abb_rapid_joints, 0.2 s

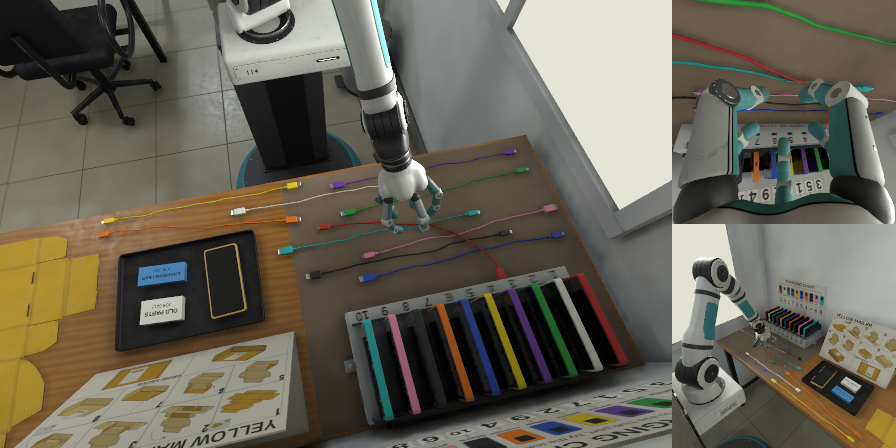R joints -24 27 122 41 3 -66, 567 241 895, 43 23 -87, 54 71 45, 67, tips 0 -42 147, 39 -13 147, 24 33 146, -25 33 147, -39 -13 147. Torso joints 675. Base. Camera 843 25 1599, -38 6 -92, 20 98 -2
MoveAbsJ [-24.4,26.6,121.9,41.2,3.0,-66.5], vmax, fine, tool0;
g_MoveTo 67.1;
Set_thumb [0.0,-41.9,146.8];
Set_index [39.4,-12.8,146.8];
Set_middle [24.4,33.4,146.5];
Set_ring [-24.6,33.4,146.8];
Set_little [-39.4,-12.8,146.5];
Set_torso [674.6];
Set_base [0.0,0.0,0.0];

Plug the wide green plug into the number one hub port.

MoveAbsJ [-22.6,25.7,122.9,44.8,5.4,-80.7], vmax, fine, tool0;
g_MoveTo 67.4;
Set_thumb [0.0,-42.1,146.8];
Set_index [39.5,-12.8,146.7];
Set_middle [24.1,33.9,146.4];
Set_ring [-24.7,33.5,146.7];
Set_little [-39.6,-12.4,146.4];
